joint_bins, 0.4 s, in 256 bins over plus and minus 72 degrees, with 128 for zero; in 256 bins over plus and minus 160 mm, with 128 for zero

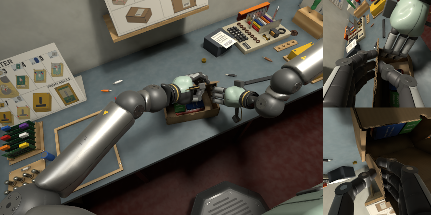R joints 91 33 -124 128 -27 -71 70, 529 -68 132, 80 18 -57, -1 96 29, 0, tips 0 -10 144, 23 8 146, 0 8 148, -23 9 148. L joints 71 54 -83 117 -30 2 115, 523 9 220, 25 -82 -52, -76 17 -63, 0, tips 0 7 145, 23 -8 146, 0 -8 147, -23 -8 147. Torso joints 761. Base. Camera 179 243 763, 51 -11 -85, -38 -92 -11

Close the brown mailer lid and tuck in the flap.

128 128 128 128 128 128 128 27 128 121 128 128 134 128 128 135 127 128 135 127 128 128 128 128 128 128 128 0 128 128 128 128 128 128 128 128 128 128 128 128 128 128 128 128
